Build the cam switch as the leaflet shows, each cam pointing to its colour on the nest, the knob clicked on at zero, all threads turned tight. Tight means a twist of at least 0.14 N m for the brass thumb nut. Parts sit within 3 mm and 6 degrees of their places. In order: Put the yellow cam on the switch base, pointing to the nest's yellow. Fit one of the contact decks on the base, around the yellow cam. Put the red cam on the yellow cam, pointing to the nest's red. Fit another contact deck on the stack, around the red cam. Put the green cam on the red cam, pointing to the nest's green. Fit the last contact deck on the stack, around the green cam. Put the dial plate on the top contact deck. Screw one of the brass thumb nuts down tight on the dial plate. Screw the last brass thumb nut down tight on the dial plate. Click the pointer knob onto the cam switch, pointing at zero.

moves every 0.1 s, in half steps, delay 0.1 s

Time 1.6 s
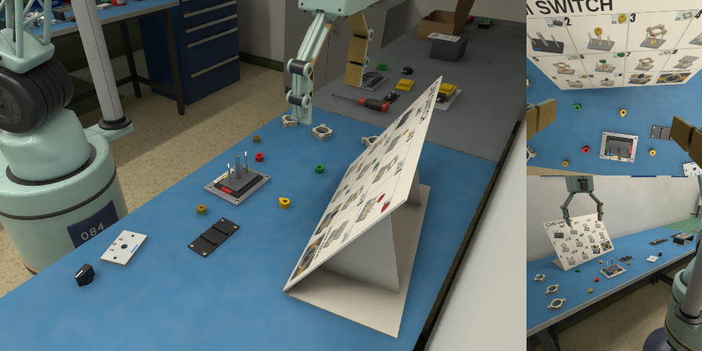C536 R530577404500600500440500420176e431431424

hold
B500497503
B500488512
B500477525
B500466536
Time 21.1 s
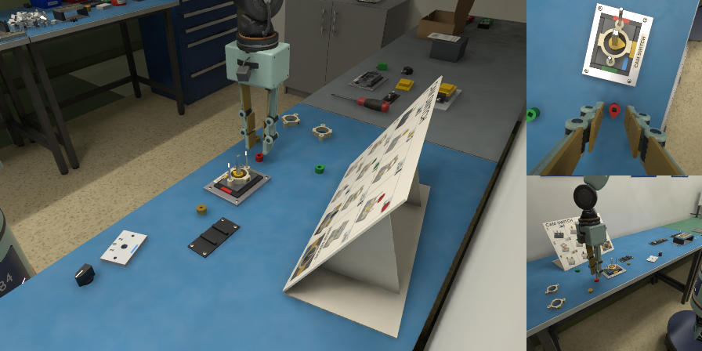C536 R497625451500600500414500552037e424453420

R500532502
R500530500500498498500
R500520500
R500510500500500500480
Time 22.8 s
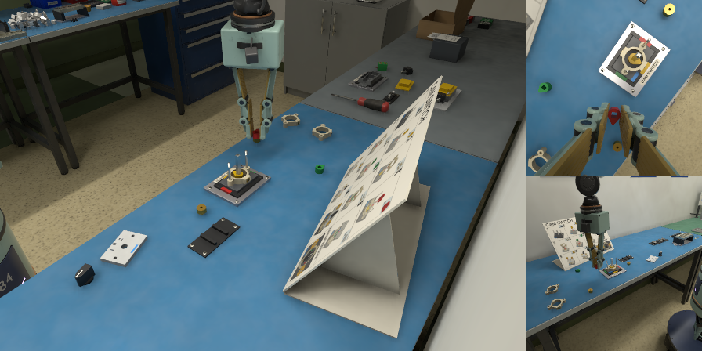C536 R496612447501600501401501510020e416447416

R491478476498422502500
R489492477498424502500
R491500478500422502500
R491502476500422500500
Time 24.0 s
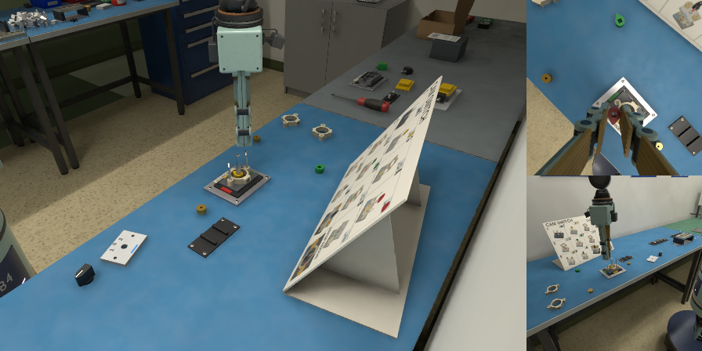C536 R489609431499600500512500401020e409441406

R489500477500422500500
R489500475500424500500
R491502478498432500500
R493504484498448500500
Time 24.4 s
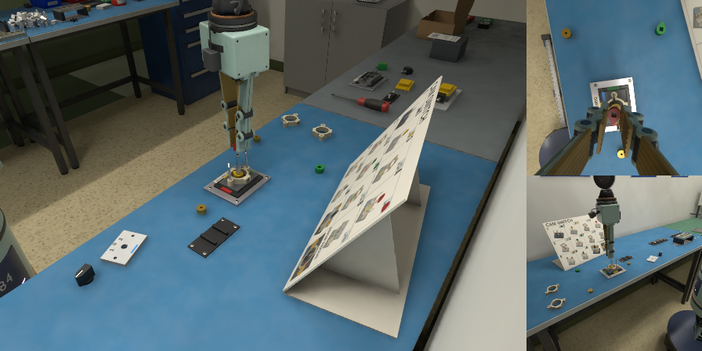C536 R486609426500600500565500424020e407440403

R496506491498468502500
hold
R500500500500498500500
R500498500500500500500
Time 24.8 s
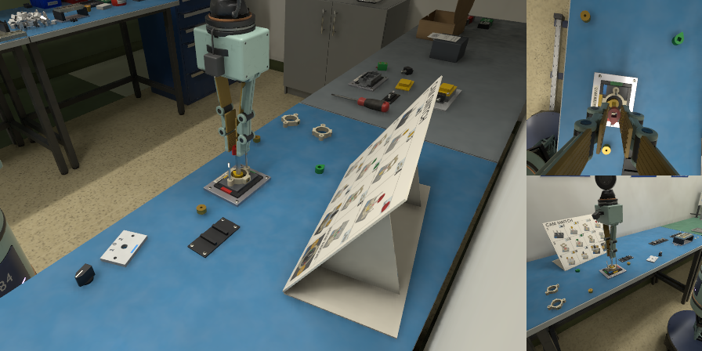C536 R486609425500600499580500439020e407440403

R500500500
R500504502500500500500
R500510500
R500518500
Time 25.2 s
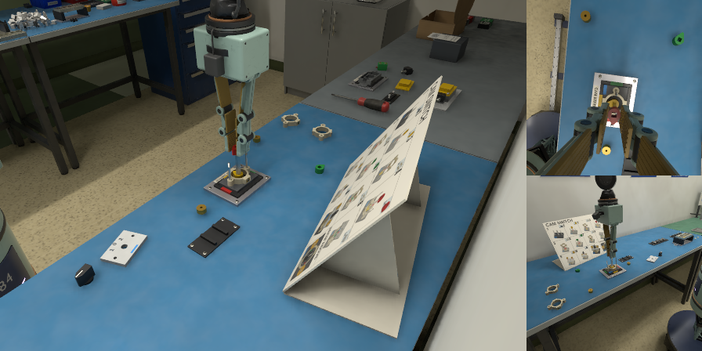C536 R486610425500600500580500440020e407440403

R500528500
R498536500
R500546500
R500546500
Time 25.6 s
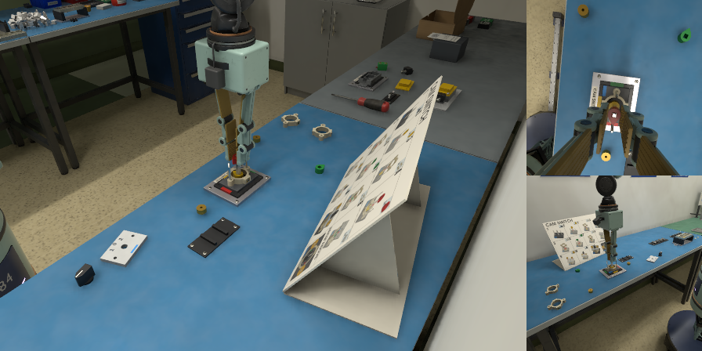C536 R486617424500600500580500440020e411442404

R500540500
R498526500
hold
hold
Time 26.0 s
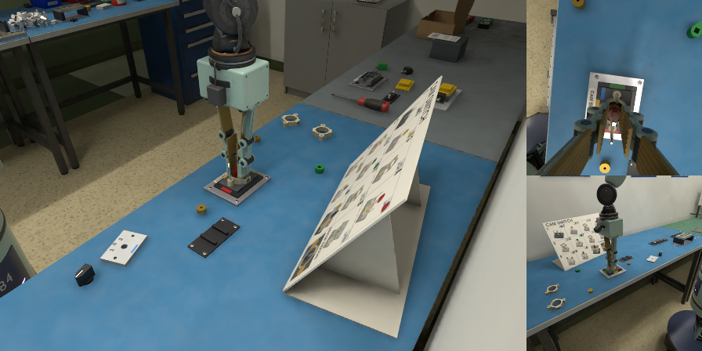C536 R486624424499600500580500440020e417446405

hold
R500500500500498500500
R502500500500498500511
hold
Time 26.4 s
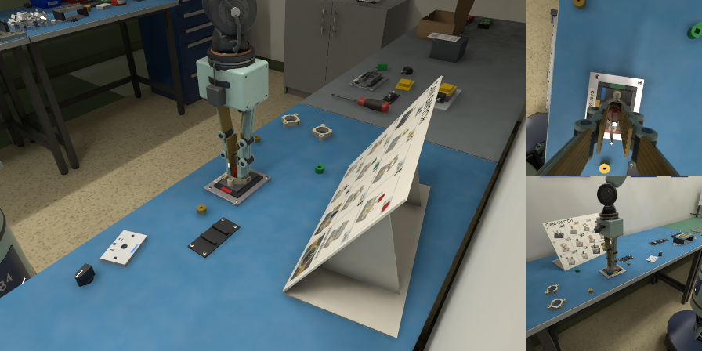C536 R485624424500600500580500440020e417446405

R500500500
hold
hold
hold
R500492500
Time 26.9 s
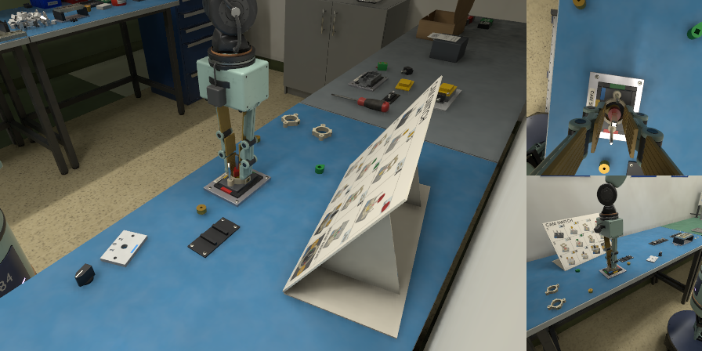C536 R486624425500600500580500440031e417446405

R500474500
R500448500
R500418500
R503410507
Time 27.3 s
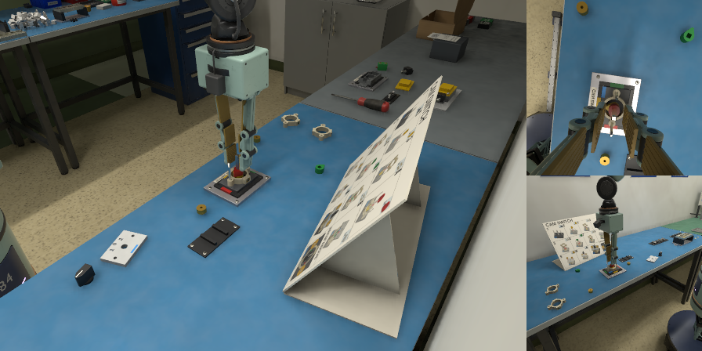C536 R486616425500600500580500440031e413443404

R508430520
R521464545500500502539
R535492577
R544512599500498502500
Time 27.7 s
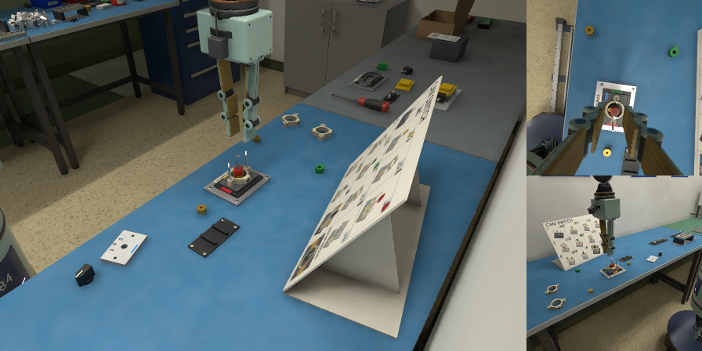C536 R489603431500600500580500440031e404439404

R550524609
R550530609502498498500
R549536607
R549540607504498499500
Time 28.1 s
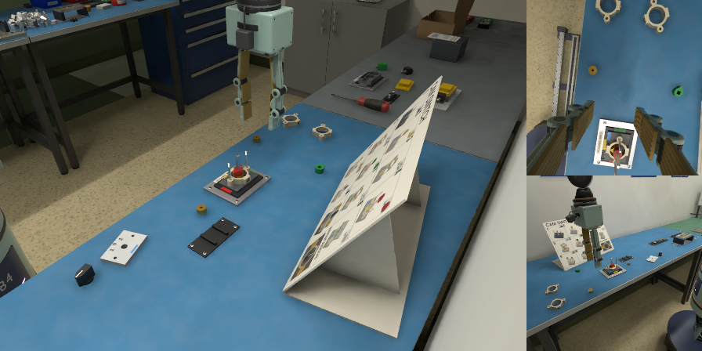C536 R499608455499600498581500441070e415447417

R549540607504496499500
R549542607
R547540606
R547542604503498497500
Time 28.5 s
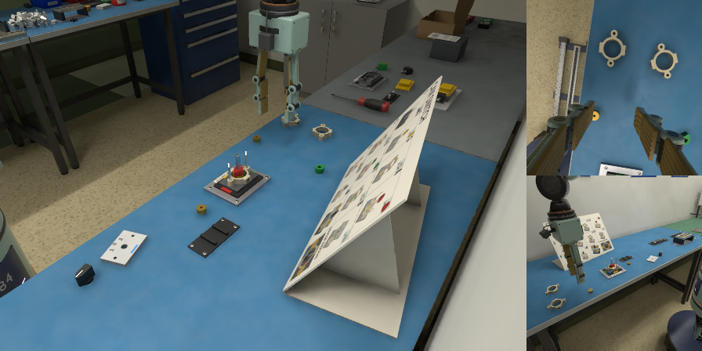C536 R510616478498600498582501443070e427460432

R545540604
R540536590505498495500
R529526564
R519514537
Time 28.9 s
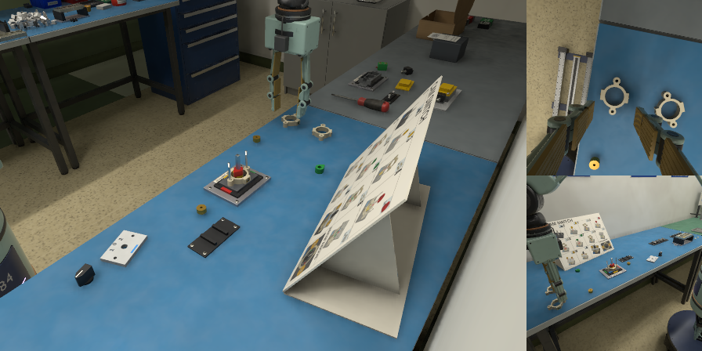C536 R519623498498600498583500444070e435474445

R509508516
hold
hold
R500520500
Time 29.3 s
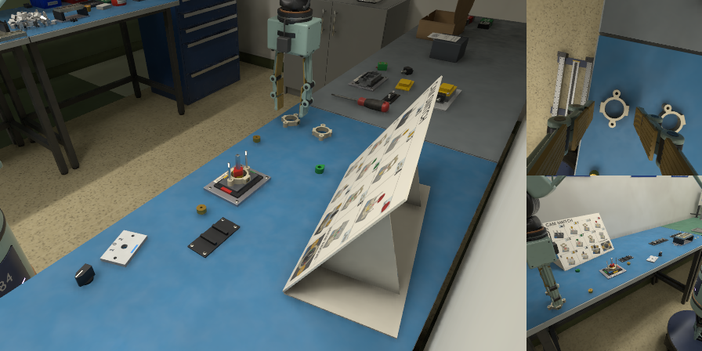C536 R521625501500600500583500444070e437477448

R500538500
R502540500
R500526500500500500480
R500514500
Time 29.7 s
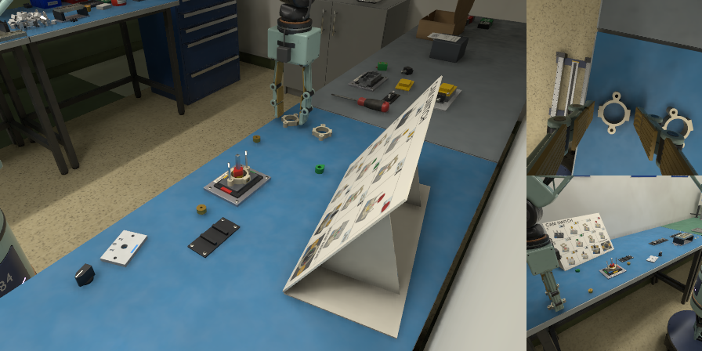C536 R521631501500600500583500444070e439479449

R500504500
hold
hold
hold
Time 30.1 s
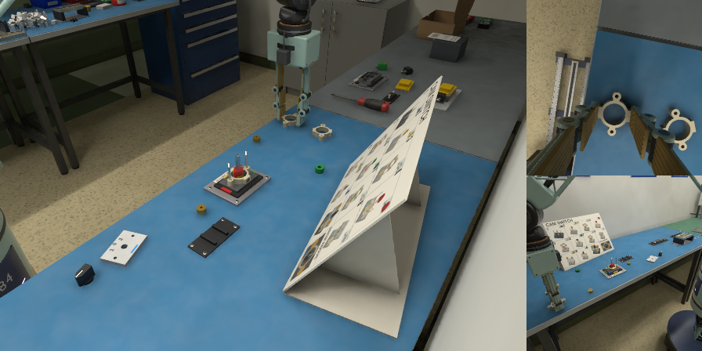C536 R521632501500600500583500444053e439480449

R500498500
R500484500500500500496
R499466496
R491450478
R479448455
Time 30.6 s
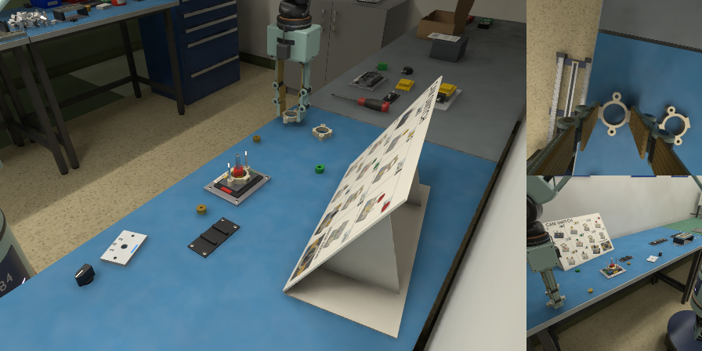C536 R520627500500600500583500444053e438478448

R465454425
R457466405500502502500
R453470396
R453470396497502503500
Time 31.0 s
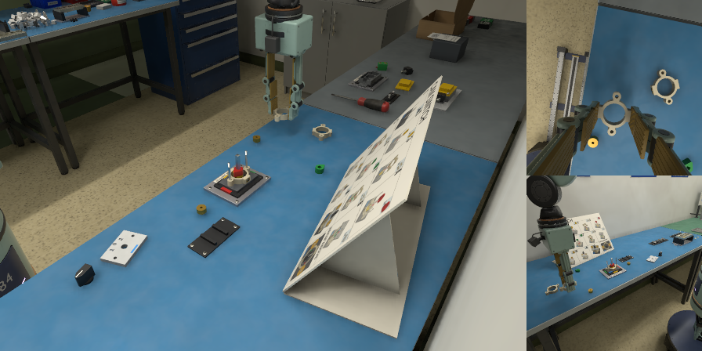C536 R512618483502600502582500443053e430465437

R453470394497502503500
R453470394
R453470396495502503500
R453474396495504503500
